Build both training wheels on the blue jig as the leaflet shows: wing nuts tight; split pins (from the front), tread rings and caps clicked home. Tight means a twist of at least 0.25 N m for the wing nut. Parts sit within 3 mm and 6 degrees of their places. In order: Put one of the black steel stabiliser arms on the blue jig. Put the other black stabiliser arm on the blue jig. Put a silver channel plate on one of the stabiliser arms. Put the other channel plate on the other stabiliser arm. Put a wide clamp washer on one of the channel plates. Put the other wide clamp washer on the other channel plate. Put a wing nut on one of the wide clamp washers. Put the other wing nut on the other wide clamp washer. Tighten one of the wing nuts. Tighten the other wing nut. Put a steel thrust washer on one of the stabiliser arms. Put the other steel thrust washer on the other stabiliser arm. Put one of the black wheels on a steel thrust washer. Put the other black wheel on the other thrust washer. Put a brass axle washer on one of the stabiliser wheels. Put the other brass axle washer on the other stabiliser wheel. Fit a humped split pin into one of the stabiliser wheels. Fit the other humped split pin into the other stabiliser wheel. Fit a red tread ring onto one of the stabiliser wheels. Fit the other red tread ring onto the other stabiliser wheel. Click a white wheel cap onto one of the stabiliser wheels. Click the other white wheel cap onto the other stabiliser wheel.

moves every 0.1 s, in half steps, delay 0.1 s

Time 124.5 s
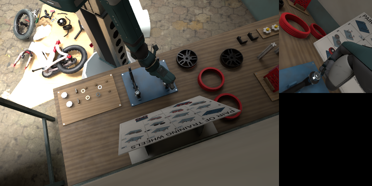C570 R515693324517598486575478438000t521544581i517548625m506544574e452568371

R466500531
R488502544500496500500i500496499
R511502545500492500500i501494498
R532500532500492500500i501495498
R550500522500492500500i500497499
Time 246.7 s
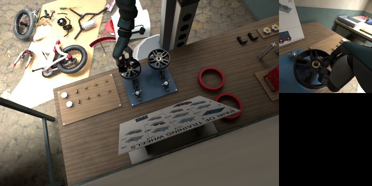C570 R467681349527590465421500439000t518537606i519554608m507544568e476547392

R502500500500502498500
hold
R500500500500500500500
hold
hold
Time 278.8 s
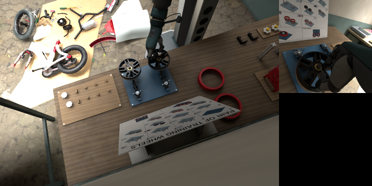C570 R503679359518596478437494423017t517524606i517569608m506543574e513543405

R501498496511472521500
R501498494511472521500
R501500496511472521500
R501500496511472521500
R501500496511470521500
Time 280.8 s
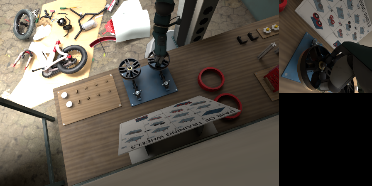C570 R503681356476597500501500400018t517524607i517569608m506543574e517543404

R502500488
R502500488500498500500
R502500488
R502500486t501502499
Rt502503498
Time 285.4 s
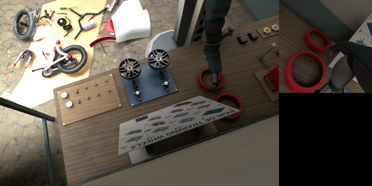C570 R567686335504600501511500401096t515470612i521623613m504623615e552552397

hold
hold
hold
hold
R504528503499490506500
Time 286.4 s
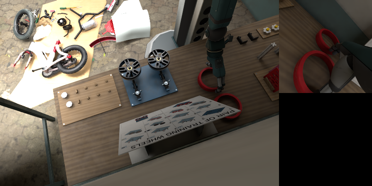C570 R571697335499600500522500402096t515470612i521623613m504623615e555562394

R500520502
hold
hold
Rt500499499i500494504m500494504
Ri500488508m500488508
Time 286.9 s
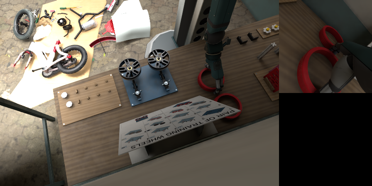C570 R571701335499600500522500403096t515470612i521623613m504623615e556566393

Ri500488508m500488508
Rm500492505
Rt500505503i500500499m500502497
Rt500507504m500504496
Rt500508505i500498500m500501499
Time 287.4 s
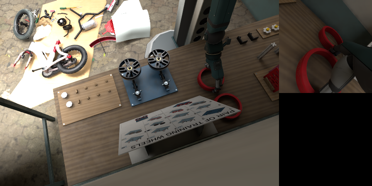C570 R572701335499600499522500403096t515468610i521615620m504612622e556566393

Rt500508505
Rt500505503i500496502
Ri500495503m500497501
Ri500493503
R500494500t499502501i499492504m500496502
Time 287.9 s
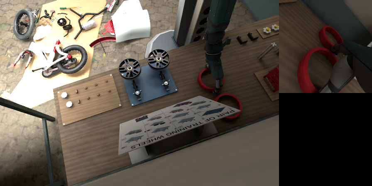C570 R571701335499600499522500403096t516475616i521616618m504614621e555566393

R496456501i499491503m500495501
R492412501
R481390507500502500500t499503501i500491504
R465394513500506500500t499504501i500490504m500494501
R444406517502510500500
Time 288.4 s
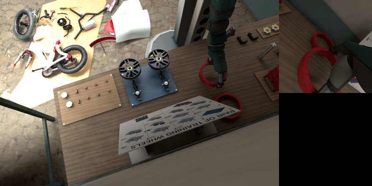C570 R569684336499600499521499402096t516477617i521616619m504614621e554553397

R424422522502514500500t499504502i499488505m501493502
R409444526500518500500i499487505m501492502
R397464529500522500500
R391480532502524500500
R387492533502524500500t497504501
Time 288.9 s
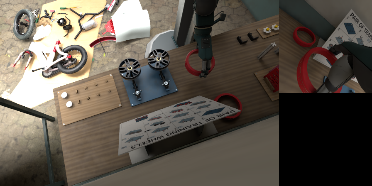C570 R548669343499600499506499400096t516477617i521615619m504613621e543536405

R385498533500524500500
R385500533500524500500
R385500533500526500500
R387504533500526500500
R399520529500522500500
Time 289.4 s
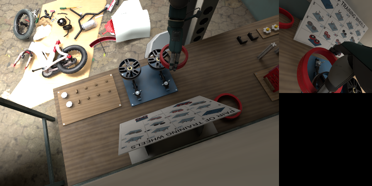C570 R520668351499600500483500402096t515478617i521615619m504613621e528532408

R416536523500518502500
R449530515502510500500
R479512507500504500500
hold
hold
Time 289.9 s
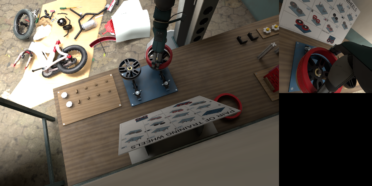C570 R506674355499600500472500404096t515478617i521615619m504613621e518536408

hold
R498500500500500500500t499503501i500487505m500491502
R498500500
R500502498498502498500
R500504498498504498500
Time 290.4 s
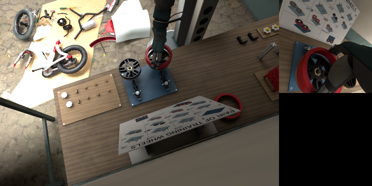C570 R505674356499600500472499404096t516477617i522615619m504613621e518536408

R500504498
R500504500
R500504502t498503501i499486505
R500506502
R500508500
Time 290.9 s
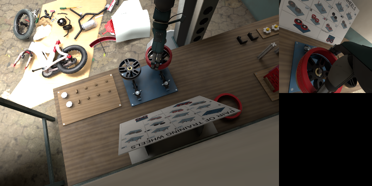C570 R505675355500600499470499405096t516477617i522615619m504613622e517538407

R500514500
R500518500
R500522500
R500526500
R500520500
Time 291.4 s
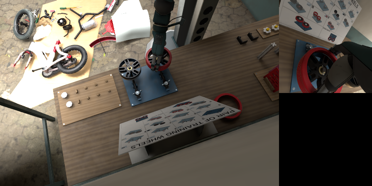C570 R505680355500600499470499405096t516477617i522615619m504613622e517541405

R500510502
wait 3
R500504500t497511503i499477506m500488502
R500508500t498523507i499468507m501483503
R500510500t498524507m501482503
R500514500
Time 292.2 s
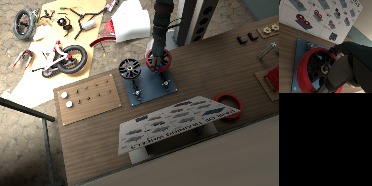C570 R505682355500600499470499405096t516477617i522613619m504612622e516544403

R500522502
R500526502
R500526502t501533508i498476506m499487501
hold
R500516502
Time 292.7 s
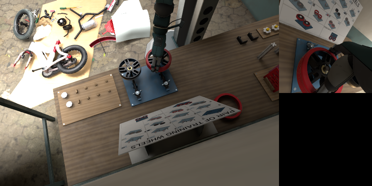C570 R506682355500600498470498405096t515477617i522613620m505612622e516544403

R498504500
R498496500
R498488502
R498488502
hold
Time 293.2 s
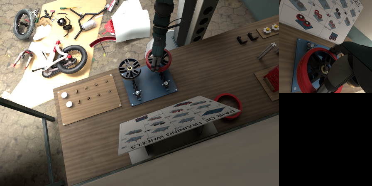C570 R506681355500600499470499405096t516478617i521613619m504612621e516543404

R500492500
R500492500
hold
R500496500
R500498500500500500500t503527508i499481505m500490502
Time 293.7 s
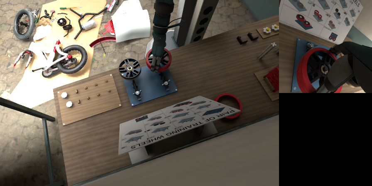C570 R506681355500600499470499405096t517478617i521613619m504612621e516543404

R498498500t499508504i500494503m500497501
Rt499499499i500501499m500501499
Rt499498498i500503498m500503498
Rt499497497i500504496m500505496
Rt498495496i500506495m500508494
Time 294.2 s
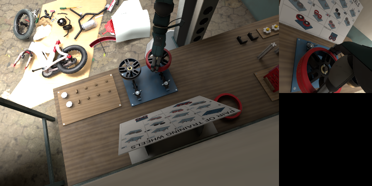C570 R505681355500600499470499405096t517475616i522616618m504614620e516543404

Rt497496497i500505497
Rt499499499m500504498
Rt500501501
R500488502
R500474500
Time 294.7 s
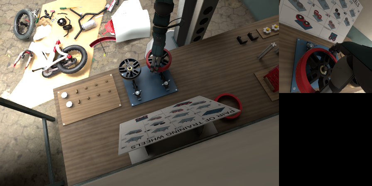C570 R505681355500600499470499405096t515470613i522622614m504622615e516543404

R500466500
R504462499t500499499i500501499m500501499
R515440490500496500500
R533422478500490500500
R559436460500484500500
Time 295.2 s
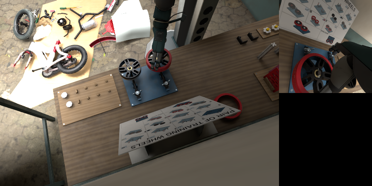C570 R506671354500600499471499404096t515470613i522622613m504623614e519535409

R582466445500480500500
R592488434502478500500
R596498433502476500500
R599498435500478500500
R599500435498478500500
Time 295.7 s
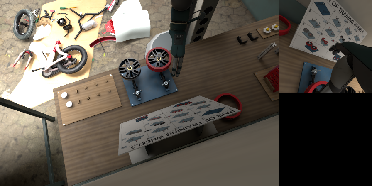C570 R526662340499600500489500401096t515470613i522623613m504623614e530531409

R598500435498480500500
R598500435500482500500
R598498435500482500500
R598500435500482500500
R598500435498484500500
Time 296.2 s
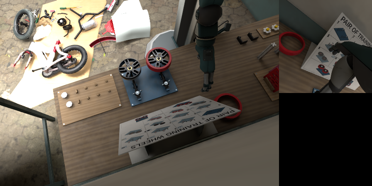C570 R550662323499600500507500400096t515470613i522623613m504623614e542538403

R598502435498484500500
R597512437498486500500
R591526440500488500500
R580552447498490500500
R565576455498492500500
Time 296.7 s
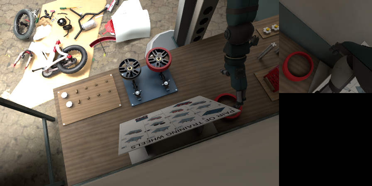C570 R575665306499600501521501402096t515470613i522623613m504623614e553553397

R543596472498494500500
R523600487
R508568497
R500528500
hold
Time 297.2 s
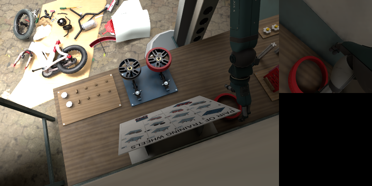C570 R585686299498600501526501403096t515470613i522623613m504623614e558577392

hold
R500530502
R501558504500500500500
R501564504
R500548502
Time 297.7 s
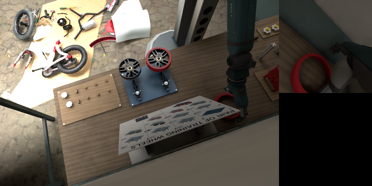C570 R585692299499600500525500403096t515470613i522623613m504623614e559582392

R498538502
R498530500
R500518500
R500506500
hold
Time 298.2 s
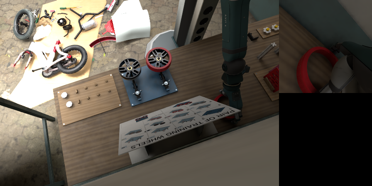C570 R585701299499600500525500403096t515470613i522623613m504623614e558592392

Rt500504503i500495504m500494504
Rt500512507i500489508m500488508
Rt500512507i500488508m500489508
Rt500503503i500493505m500489507
Rt500501500i499496501m500502498
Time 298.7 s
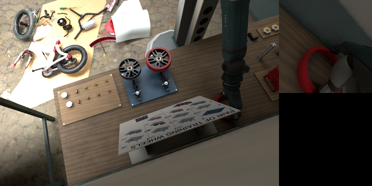C570 R585701299499600500525500403096t515475616i522618618m504615621e558592392

Rt500502500i499495501
Rt500503500
Rm500500499
Rt500505502i500493504m500496502
hold
Ri500492504
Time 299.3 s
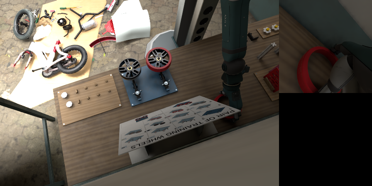C570 R585701299499600499525500403096t515477616i521617618m504615620e558592392

R498496502t500505502i500491504
R497472508
R492442517t499506502i499490504m500497501
R479426541500502500500
R467428569t499507503i499489504m501496501
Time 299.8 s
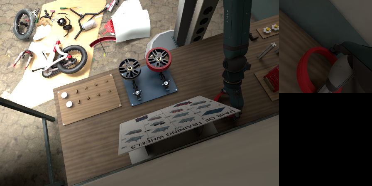C570 R584696301499600499525500403096t516479617i522616619m504614621e558583392

R458434584502504500500
R455438586502504500500t500509503i499488504m501495501
R448442585502506500500t500511504
R442446582502508500500
R429454572502510500500
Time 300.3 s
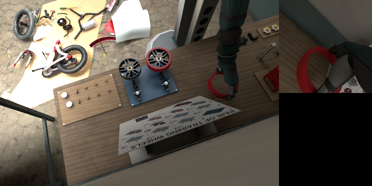C570 R574679321499600499522499402096t515479618i522615619m504613621e554553397

R413462562502514502500
R399472545502518502500
R391482532502520500500
R385492519502522500500
R382498511500524500500
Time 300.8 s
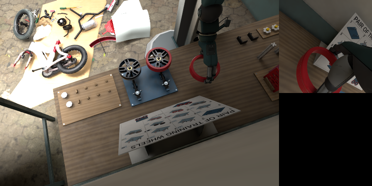C570 R552670336499600499508499400096t515479618i522615619m504613621e543539403

R380500509500524500500
R380500511502524502500
R382500511502524502500
R382500511500524502500
R380500511500524502500
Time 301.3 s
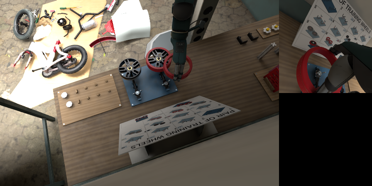C570 R522670339499600500487500401096t515479618i522615619m504613621e528537405

R380500511500524502500
R380500511500524500500
R382500511500522502500
R382498511500522502500
R384500511498522502500
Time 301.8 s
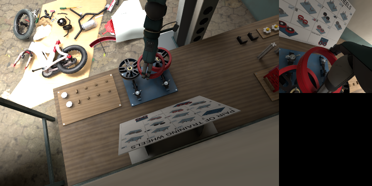C570 R493670342499600501466500406096t515479618i522615619m504613621e513539407

R396512509498518502500
R416524509500514502500
R450518506500508500500
R480506505
hold
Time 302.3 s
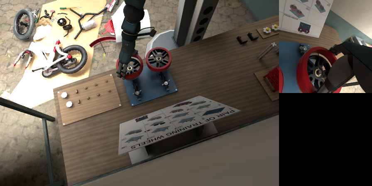C570 R470674344499600501453500412096t515479618i522615619m504613621e502544409

hold
R496504502496500502500
R496508501494500503500t500510503i500489504m499495501
R498508502496500502500
R500504500
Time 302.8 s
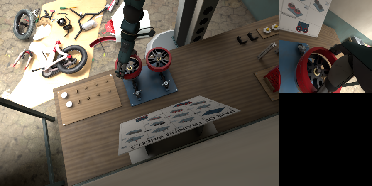C570 R469674344497600498453497412096t515479618i522615619m504613621e502545409

R500504500
R500504500
R500508500
R500512500
R500516500
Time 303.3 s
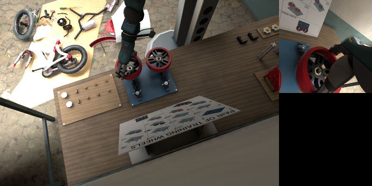C570 R469676344497600498453497412096t516480618i522615619m504613621e501546408

R498522500t498508503m500495501
R498526500
R498526502
hold
R500506500
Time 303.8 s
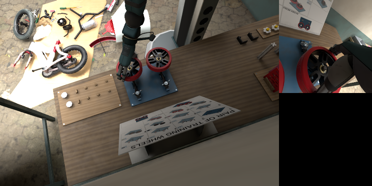C570 R469682344497600498453497412096t516479618i522615619m504613621e500551406

hold
hold
R498506500t498513504i498486505m500493501
R498508500t499525507i498478507m500489502
R498512500t499532507i498473507m500487502
R498516500t499533507m500487502
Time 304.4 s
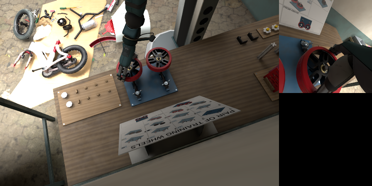C570 R469682344497600498453496412096t516479618i522614619m504612621e500551406

R500522502
R500528502
R498528502t501534507
R498524502
R498516502
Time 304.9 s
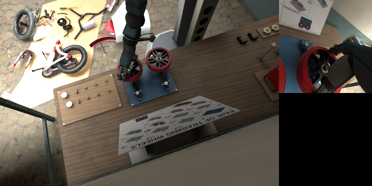C570 R469682344496600497453496412096t516480618i522613619m504612621e500552406

R498506502
R498496502
R498488502
R498488500
hold
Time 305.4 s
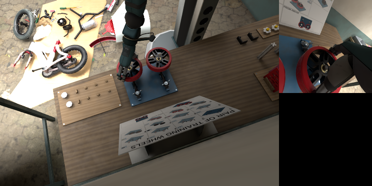C570 R469682344497600498453497412096t518480619i522614619m504612621e500551406

hold
Rt498533506i498472507m501487502
hold
R498496498
R498500498t499528506i499479506m500490501
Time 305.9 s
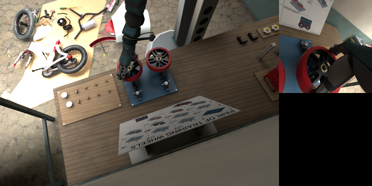C570 R469681344497600498453497412096t518481619i522615619m504613621e500551406

Rt499508503i500493503m500497501
Rt500499499i500501499m500501499
Rt501497498i500502498m500503498
R500500498t500496497i500504497m500505496
Rt498493495i499507495m500508495
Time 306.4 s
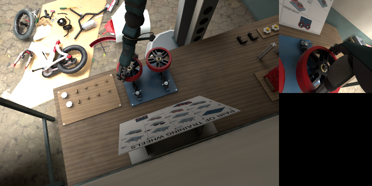C570 R469682344497600498453497412096t519478618i523617617m504615620e500551406

Rt496493495i499504497m500506496
Rt495495496i499501499
R500494500t498499499
R500468500t500502501
R500446500
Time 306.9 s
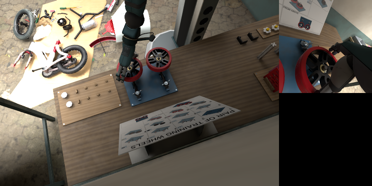C570 R469681344497600498453497412096t515469612i522622614m504622615e500551406

R500456502
hold
hold
hold
hold
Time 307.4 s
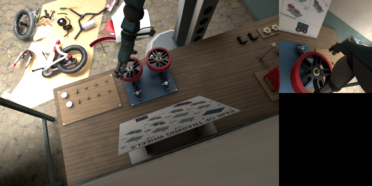C570 R469674344497600498453497412096t515472613i522622614m504622615e502545409

Rt500501502i500498502m500499501
Rt500506505i501493506m501495504
Rt501511507i502488508m502490507
Rt502513507i502489507m502487508
Rt500510505i501490505m502489506
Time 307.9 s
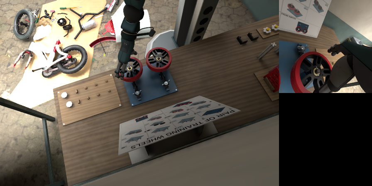C570 R469674344497600498453497412096t516477618i523616619m505617619e502545409

hold
hold
hold
hold
R473492481502500502500t500505501i500497501m500497500
R445484461t500517501i500484501m500487500
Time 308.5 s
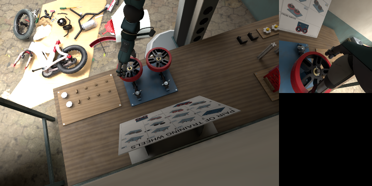C570 R469674344497600498453497412096t515487623i524606624m507607625e502545409

R429488449504500503500m500487500
R425496447504500503500t499513500i500489500m500487500
R425502447504500503500t499513500i500489500m500487500
R425508449502500504500t500507500i500488500m500488500
R429526453502498504500t500507500i500490500m500489500
